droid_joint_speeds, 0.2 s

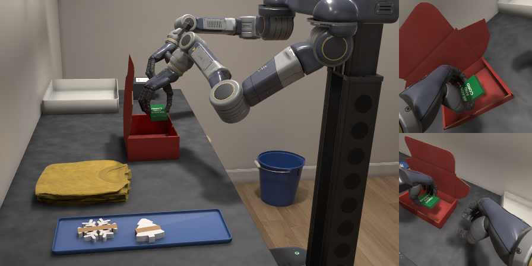R joints 87 81 -88 103 100 -54 11, 462 -295 952, -6 42 -91, 99 13 0, 28, tips 15 25 124, 21 69 126, 4 68 125, -12 69 122, -27 71 109. L joints -10 60 -61 79 18 -97 68, 502 -111 900, 0 1 -100, -100 0 0, 50, tips 15 -14 124, 21 -78 125, 4 -78 126, -12 -75 121, -27 -75 109. Torso joints 539. Base. Camera 669 1400 1355, -19 -92 -33, -98 19 3

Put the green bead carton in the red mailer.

[0.00, 0.00, 0.00, 0.01, 0.00, 0.00, 0.00, 0.70, 0.000, 0.000, 0.000, 0.000, 0.000, 0.000, 0.000, 0.000, 0.000, 0.000, 0.000, 0.000, 0.000, 0.000, 0.000, -0.29, -0.02, 0.00, -0.71, -0.11, 0.52, 0.05, 0.64, 0.000, 0.000, 0.000, 0.000, 0.000, 0.000, 0.004, 0.001, -0.005, 0.002, 0.006, -0.002, 0.000, 0.000, 0.000, 0.000, 0.000, 0.000, 0.00]
